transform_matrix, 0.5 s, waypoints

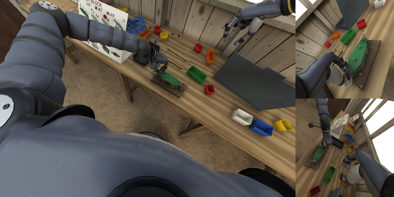R 579 -162 1183, 0 0 -100, 46 89 0, 24, tips 15 27 124, 23 66 126, 6 66 125, -10 40 66, -22 39 59. L 544 93 928, 0 0 -100, -64 77 0, 12, tips 19 -31 124, 24 -61 126, 6 -56 125, -10 -42 59, -22 -40 54. Base. Head 20 66. Camera 107 20 1479, 38 14 -91, 33 -94 0
right matrix: -0.888 0.460 0.000 0.579 0.460 0.888 0.001 -0.162 0.001 0.001 -1.000 1.183; gripper: 0.024; thumb: 0.015 0.027 0.124; index: 0.023 0.066 0.126; middle: 0.006 0.066 0.125; ring: -0.010 0.040 0.066; little: -0.022 0.039 0.059
left matrix: -0.770 -0.638 0.004 0.544 -0.638 0.770 0.002 0.093 -0.005 -0.001 -1.000 0.928; gripper: 0.012; thumb: 0.019 -0.031 0.124; index: 0.024 -0.061 0.126; middle: 0.006 -0.056 0.125; ring: -0.010 -0.042 0.059; little: -0.022 -0.040 0.054
base: 0.000 0.000 0.000
head: 0.340 1.150

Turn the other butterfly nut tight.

right thumb: 0.015 0.028 0.124; middle: 0.007 0.066 0.125; little: -0.021 0.039 0.059
left matrix: -0.976 -0.219 0.004 0.545 -0.219 0.976 0.006 0.092 -0.005 0.005 -1.000 0.926; gripper: 0.013; thumb: 0.014 -0.031 0.124; index: 0.023 -0.060 0.125; middle: 0.006 -0.060 0.125; ring: -0.010 -0.040 0.063; little: -0.022 -0.039 0.057
